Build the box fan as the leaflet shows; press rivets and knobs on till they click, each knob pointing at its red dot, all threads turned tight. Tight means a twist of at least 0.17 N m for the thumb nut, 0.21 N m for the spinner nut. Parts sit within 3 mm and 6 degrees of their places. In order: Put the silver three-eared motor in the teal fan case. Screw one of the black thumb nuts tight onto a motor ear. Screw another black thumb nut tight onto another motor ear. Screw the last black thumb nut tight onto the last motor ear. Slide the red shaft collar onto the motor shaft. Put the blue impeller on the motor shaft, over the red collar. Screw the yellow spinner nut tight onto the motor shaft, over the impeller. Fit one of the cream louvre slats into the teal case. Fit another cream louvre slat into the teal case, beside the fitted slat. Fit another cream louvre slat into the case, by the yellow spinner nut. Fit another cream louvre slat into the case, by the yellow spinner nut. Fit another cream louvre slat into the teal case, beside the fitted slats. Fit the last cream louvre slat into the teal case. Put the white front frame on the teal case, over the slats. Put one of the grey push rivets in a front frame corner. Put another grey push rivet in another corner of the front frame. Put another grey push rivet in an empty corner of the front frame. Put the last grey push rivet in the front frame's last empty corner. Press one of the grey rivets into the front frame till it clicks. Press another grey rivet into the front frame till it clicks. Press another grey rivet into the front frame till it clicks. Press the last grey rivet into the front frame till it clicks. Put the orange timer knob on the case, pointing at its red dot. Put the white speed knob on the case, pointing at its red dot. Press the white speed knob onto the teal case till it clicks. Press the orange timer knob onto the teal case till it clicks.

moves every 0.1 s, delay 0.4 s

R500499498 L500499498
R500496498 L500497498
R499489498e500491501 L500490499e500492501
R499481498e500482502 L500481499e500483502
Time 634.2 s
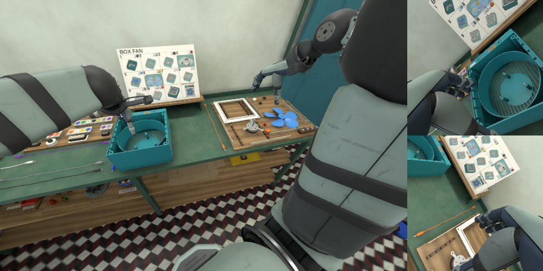C546 R549558353500600499448500586081t513490603i518589604m503590605r489590602e535503274 L437580340500600499552500415080t513510603i518411604m503411605r489410602e442517250 E469546

R500477498e500478502 L499477498e500479501
R500478498e500479502 L499478498e500480501
R500482499e499480502 L500482498e499481502
R499490499e499488502 L500490498e499489502
R499497499
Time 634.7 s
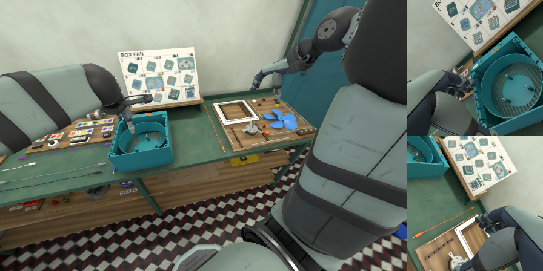C546 R549558353500600499448500586081t513490603i518589604m503590605r489590602e536504274 L437579340500600499552500415080t513510603i518411604m503411605r489410602e443518249 E469546

hold
hold
hold
hold
hold
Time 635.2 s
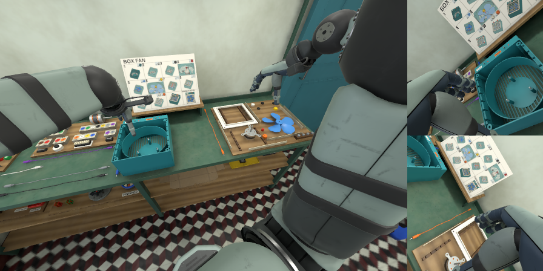C546 R549558353500600499448500586081t513490603i518589604m503590605r489590602e536503275 L437580340500600499552499415080t513510603i518411604m503411605r489410602e442517250 E469546

Le507498500
Le511497498
R502508498500497500500e497502510 L491502491500499500500
R505521499500494500500e497505520 L480507479500497500500
R507534501500491500500e503506526 L470510471501496500500
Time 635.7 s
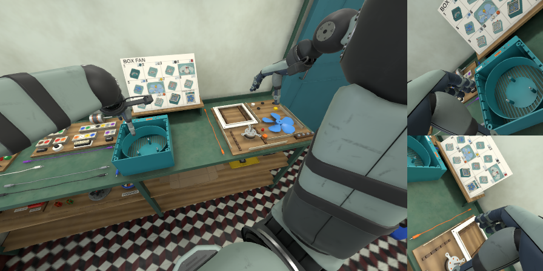C546 R549558353500600499448500586081t513490603i518589604m503590605r489590602e536503274 L437580340500600499552499415080t513510603i518411604m503411605r489410602e442517250 E469546

R508543501500488500500 L464512466501496500500
R510548500500487500500 L463513464500496500500
R512550501501486500500 L464513463500495500500
R512550501501486500500 L464512463500495500500
R511549501500486500500 L463512463500495500500
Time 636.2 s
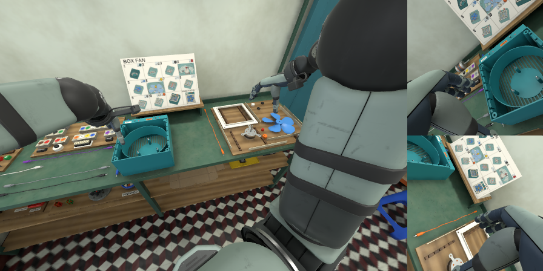C546 R552570353500600499440500580081t513490603i518589604m503590605r489590602e536505281 L428583331500600500556500417080t513510603i518411604m503411605r489410602e440513244 E469546

R511549501500487499500 L463513463500495500500
R510549501501487499500 L463514463500496500500e474504476
R510548501501486500500 L462514463499496500500e474506476
R510546501500487500500 L462513463499495500500
R509538501500489500500 L463513464500495500500
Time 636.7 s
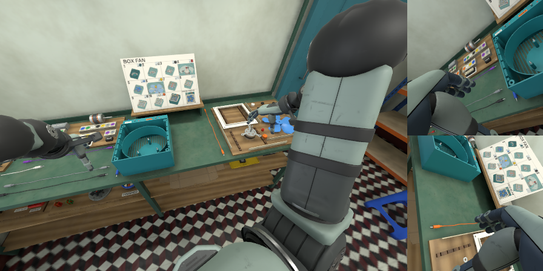C546 R558597354500600499421500561081t513490603i518589604m503590605r489590602e546512299 L408591311500600500563500422080t513510603i518411604m503411605r489410602e426511230 E469546

R507528500501492500500 L463513464500495500500
R503516499501496500500 L463513463500495500500
L463513463500496500500
L463513463500496500500
L463513463500495500500
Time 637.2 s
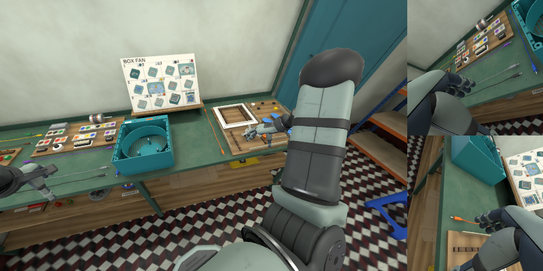C546 R563622355500600499409500542081t513490603i518589604m503590605r489590602e558527315 L387598292500600500569500428080t513510603i518411604m503411605r489410602e413513215 E469546

R500499499 L464513465500495500500
L466513466500495500500e494508484
L468513465500495501500e510491501
R501500499500499500500 L470511461500495501500e516485509
L474510457500493500500e512489508
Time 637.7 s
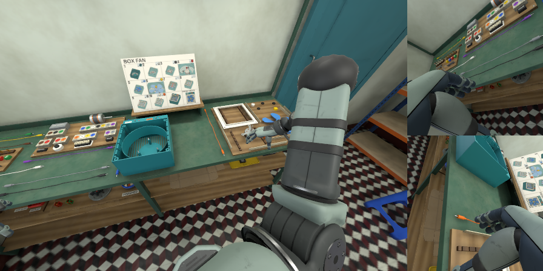C546 R564624356500600500408500540081t513490603i518589604m503590605r489590602e560530318 L368606273501600500575499434080t513510603i518411604m503411605r489410602e404520200 E469546

R500500499500500500500 L479511453500492500500e508493505
L484511450500491500500e508494505
L491510448500490500500e508494505
L497509447500489500500e508493507
L501508446500489500500e506494510
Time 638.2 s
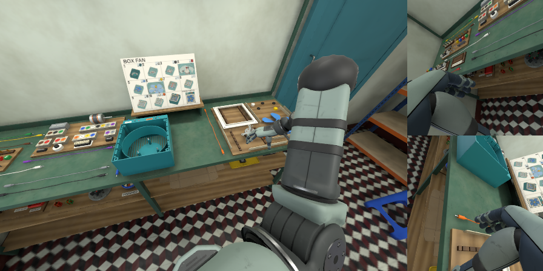C546 R564625356500600500408500539081t513490603i518589604m503590605r489590602e560531317 L351612252500600500582500443080t513510603i518411604m503411605r489410602e407518197 E469546

L504508446499489500500e504497512
L504508447499488500500e500500513
L505507447500489500500e495502512
L507506447500490500500e492505511
L511505447500491500500e490507509
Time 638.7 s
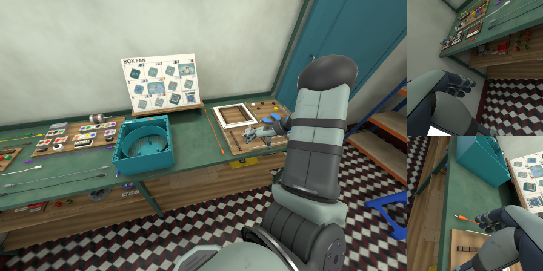C546 R564625356500600500408500539081t513490603i518589604m503590605r489590602e560530318 L348617224500600501592500460080t513510603i518411604m503411605r489410602e411514201 E469546

R501499499 L516504448500492500500e488509505
L520502450500493500500e486510502
L522501451500494500500e484513498
L521500457500496500500e483515496
L517500465500497500500e486514494
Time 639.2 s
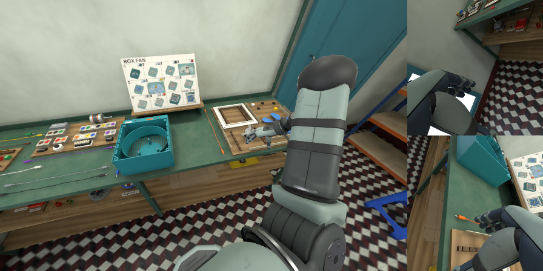C546 R564625356500600500408500539081t513490603i518589604m503590605r489590602e560531318 L353620196500600500598500478080t513510603i518411604m503411605r489410602e409516206 E469546

L511500477500498500500e492508493
L505500490e497502496
Le500499500
hold
hold
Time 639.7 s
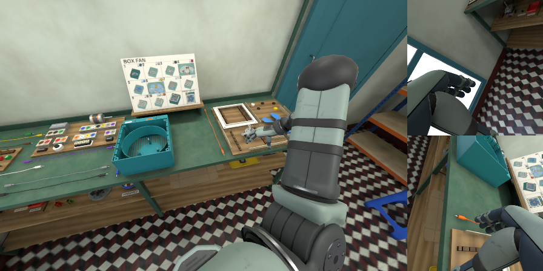C546 R564624356500600500408500539081t513490603i518589604m503590605r489590602e560530318 L363621173500600500599500487080t513510603i518411604m503411605r489410602e401522205 E469546

B502498500
B508492501
B517484502
B526477503
B534470504
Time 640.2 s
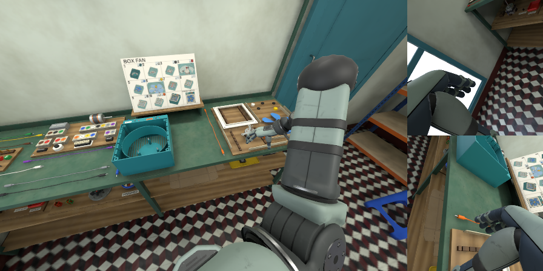C546 R564624356500600500408500539081t513490603i518589604m503590605r489590602e560530318 L363621172500600500599500487080t513510603i518411604m503411605r489410602e400523203 E469546

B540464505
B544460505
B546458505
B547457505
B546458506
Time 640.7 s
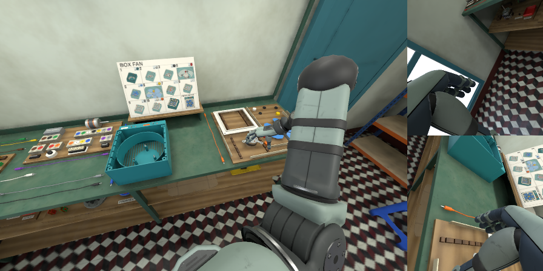C545 R564624357500600500408500539081t513490603i518589604m503590605r489590602e560531316 L363621173500600500599500487080t513510603i518411604m503411605r489410602e400523202 E469546

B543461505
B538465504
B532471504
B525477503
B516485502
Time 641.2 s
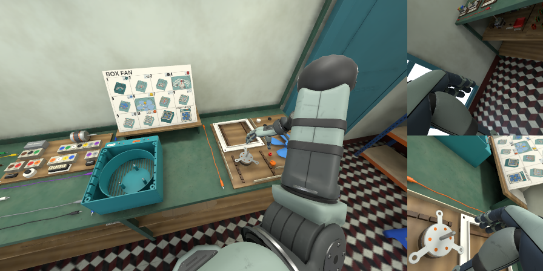C546 R564625356500600500408500539081t513490603i518589604m503590605r489590602e560530314 L363620172500600500599500487080t513510603i518411604m503411605r489410602e399523200 E469546

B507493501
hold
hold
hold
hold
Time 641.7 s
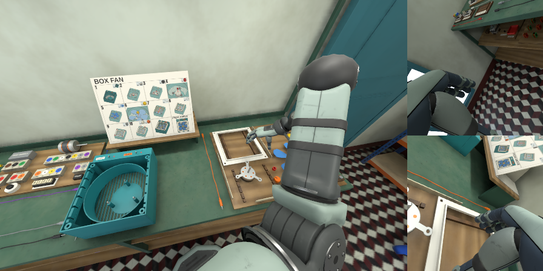C546 R564625355500600500408500539081t513490603i518589604m503590605r489590602e560530315 L363620171500600500599500487080t513510603i518411604m503411605r489410602e400523201 E469546

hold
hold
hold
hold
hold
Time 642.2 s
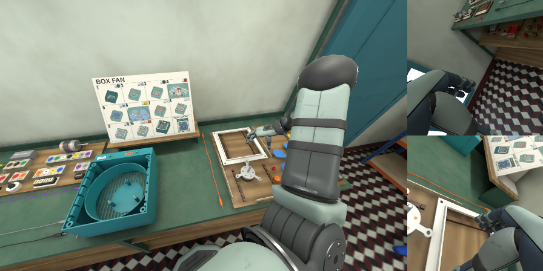C545 R564624356500600500408500539081t513490603i518589604m503590605r489590602e560530318 L363621173500600500599500487080t513510603i518411604m503411605r489410602e400523203 E469546

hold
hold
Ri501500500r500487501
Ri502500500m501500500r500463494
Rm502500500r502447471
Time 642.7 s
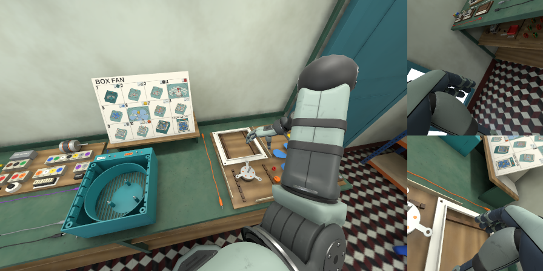C545 R564624356500600500408500539081t513490603i518589604m503590605r489590602e560530318 L363621172500600500599500487080t513510603i518411604m503411605r489410602e400523203 E469546

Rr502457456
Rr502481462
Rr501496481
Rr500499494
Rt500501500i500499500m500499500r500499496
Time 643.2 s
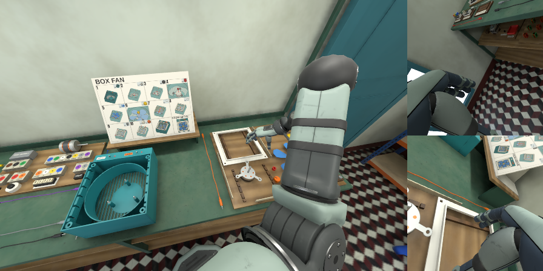C546 R564624356500600500408500539081t513490603i519589604m505590605r490544588e560530318 L363621172500600500599500487080t513510603i518411604m503411605r489410602e400523203 E469546

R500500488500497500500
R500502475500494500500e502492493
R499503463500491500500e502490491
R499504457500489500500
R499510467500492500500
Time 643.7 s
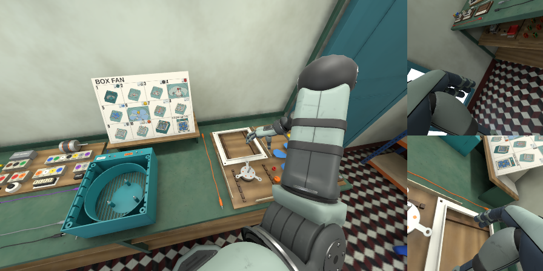C546 R564624355500600500408500539081t513490603i520588604m505589605r491533557e560530318 L363621172500600500599500487080t513510603i518411604m503411605r489410602e400523203 E469546

R500517483500496500500
R500515494
R501506499
hold
hold
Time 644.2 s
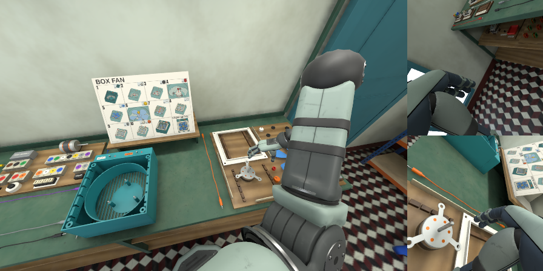C545 R563628339500600501403500525081t513491603i520588604m505589605r491533556e560528316 L363621173500600500599500487080t513510603i518411604m503411605r489410602e400523204 E469546

hold
hold
hold
hold
hold
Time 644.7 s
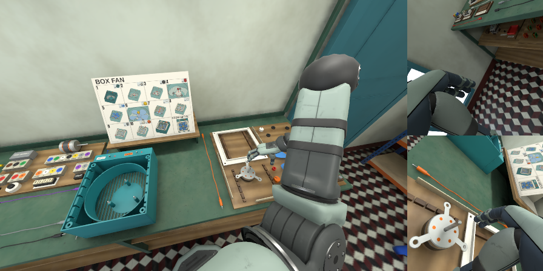C545 R563631338500600500403500524081t513491603i520588604m505589605r491533556e561530318 L363621172500600500599500487080t513510603i518411604m503411605r489410602e400523203 E469546

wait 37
R497491498
R493483496
R483488491
R476499488
R483510491
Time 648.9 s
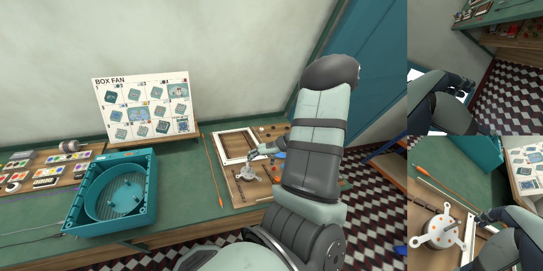C546 R563631337500600500403500524081t513491603i520588604m505589605r491533556e561530317 L363621172500600500599500487080t513510603i518411604m503411605r489410602e400523203 E469546

R494514496
R500510499
hold
hold
hold
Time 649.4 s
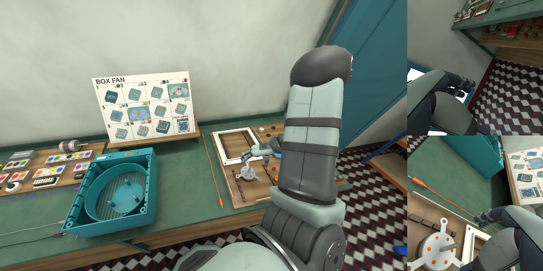C545 R555629334500600500403500524081t513491603i520588604m505589605r491533556e554526316 L363621173500600500599500487080t513510603i518411604m503411605r489410602e401523203 E469546

hold
hold
hold
hold
hold
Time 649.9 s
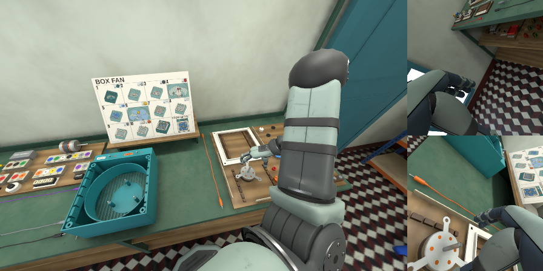C545 R555631334500600500403500524081t513491603i520588604m505589605r491533556e554528317 L363621172500600500599500487080t513510603i518411604m503411605r489410602e400523203 E469546

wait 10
R499508500
R498517501
R498521501
R499521501
R500520500
R501520499
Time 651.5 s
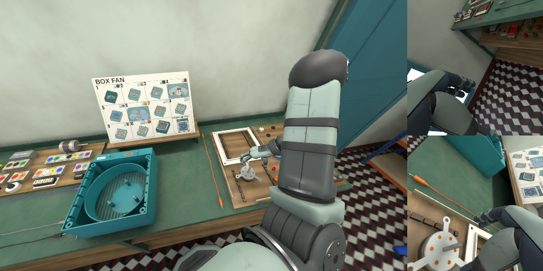C545 R554632334500600500403500524081t513491603i520588604m505589605r491533556e555529318 L363621173500600500599500487080t513510603i518411604m503411605r489410602e400523203 E469546

R501520499
R500520500500500501500
R500520499
R501518499
R501510499
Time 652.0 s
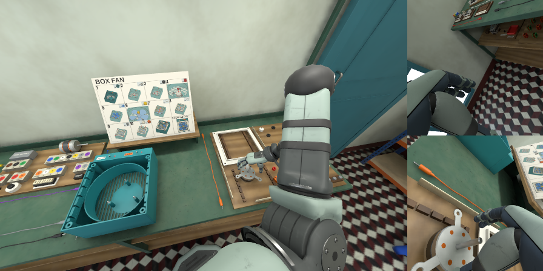C546 R554644334500600500403500524081t513491603i520588604m505589605r491533556e558537323 L363621172500600500599500487080t513510603i518411604m503411605r489410602e400523203 E469546

hold
hold
hold
hold
hold
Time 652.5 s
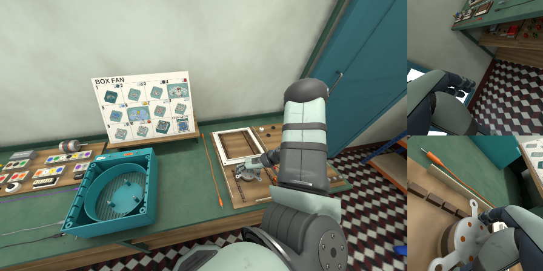C546 R554653334499600500403499524081t513491603i520588604m505589605r491533556e562545326 L363621172500600500599500487080t513510603i518411604m503411605r489410602e400523203 E469546

hold
hold
R500500499
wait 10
R500500500t500507501i500494501m500498500
R500500500500499500500t500509501i500492501m500495500
R500499500i500492501m500495500
Rt500506500i500494500m500495500
Rt500506500i500495500m500495500
Rt500501500i501500500m500495500
